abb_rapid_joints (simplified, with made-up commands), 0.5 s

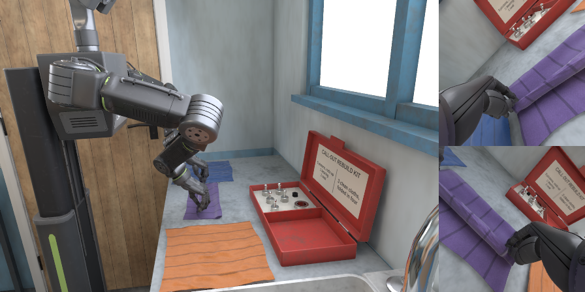R joints 76 11 -134 117 22 -80 134, 339 -20 32, -5 0 -100, 100 0 -5, 0, tips 12 45 100, 21 47 106, 3 50 105, -10 42 102, -23 43 92. L joints 59 57 -118 126 -2 -66 106, 354 198 31, 0 0 -100, -100 0 0, 0, tips 13 -50 98, 19 -50 107, 2 -41 104, -11 -38 102, -23 -40 92. Torso joints 816. Base. Camera 348 -926 514, 8 96 -28, 99 -9 -5
T_ROB_R: MoveAbsJ [75.8,10.6,-134.3,117.0,22.2,-80.3,133.9], v10, fine, tool0;
T_ROB_R: g_MoveTo 0.0;
T_ROB_R: Set_thumb [12.1,45.0,99.6];
T_ROB_R: Set_index [20.8,46.7,105.6];
T_ROB_R: Set_middle [3.4,49.7,105.5];
T_ROB_R: Set_ring [-10.4,41.8,102.4];
T_ROB_R: Set_little [-22.8,43.0,92.0];
T_ROB_L: MoveAbsJ [58.9,57.2,-118.1,125.7,-2.5,-66.0,106.0], v10, fine, tool0;
T_ROB_L: g_MoveTo 0.0;
T_ROB_L: Set_thumb [12.7,-50.2,98.5];
T_ROB_L: Set_index [19.1,-50.0,107.1];
T_ROB_L: Set_middle [2.3,-41.4,104.4];
T_ROB_L: Set_ring [-10.6,-38.0,102.3];
T_ROB_L: Set_little [-22.8,-40.3,92.1];
Set_torso [815.9];
Set_base [0.0,0.0,0.0];

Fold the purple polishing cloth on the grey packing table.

T_ROB_R: MoveAbsJ [75.5,10.8,-133.8,117.2,24.0,-79.5,133.1], v20, fine, tool0;
T_ROB_R: g_MoveTo 18.6;
T_ROB_R: Set_thumb [12.7,22.1,105.0];
T_ROB_R: Set_index [17.8,55.3,105.6];
T_ROB_R: Set_middle [3.1,55.0,105.7];
T_ROB_R: Set_ring [-10.4,52.7,102.9];
T_ROB_R: Set_little [-23.6,55.8,91.9];
T_ROB_L: MoveAbsJ [57.9,57.5,-118.4,126.2,-4.0,-66.9,106.6], v20, fine, tool0;
T_ROB_L: g_MoveTo 18.7;
T_ROB_L: Set_thumb [13.1,-21.9,104.6];
T_ROB_L: Set_index [18.1,-56.3,105.6];
T_ROB_L: Set_middle [3.3,-55.0,105.6];
T_ROB_L: Set_ring [-10.6,-54.4,102.2];
T_ROB_L: Set_little [-24.2,-54.6,92.5];
Set_base [0.1,-0.1,0.0];
